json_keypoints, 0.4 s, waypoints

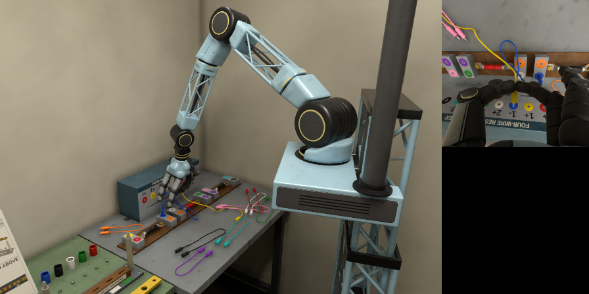R 637 -264 144, 11 -14 -98, 38 92 -9, 0, tips 0 -11 159, 30 95 176, 0 9 161, -30 95 176. Base. Camera 78 1042 832, 26 -91 -32, -96 -28 1
{"arm": {"points": [623.9, -246.7, 262.3, 633.0, -273.1, 145.2, 640.6, -254.7, 143.3], "thumb": [0.0, -10.9, 158.9], "index": [30.3, 94.7, 176.3], "middle": [0.0, 8.7, 161.3], "ring": [-30.3, 94.9, 176.4]}, "base": [0.0, 0.0, 0.000]}

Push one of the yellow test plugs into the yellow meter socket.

{"arm": {"points": [683.9, -237.7, 227.4, 683.7, -256.9, 108.5, 688.0, -237.4, 107.1], "thumb": [0.0, 10.9, 142.3], "index": [30.3, 94.5, 176.5], "middle": [0.0, -24.9, 133.7], "ring": [-30.3, 94.4, 176.7]}, "base": [0.1, 0.0, 0.000]}
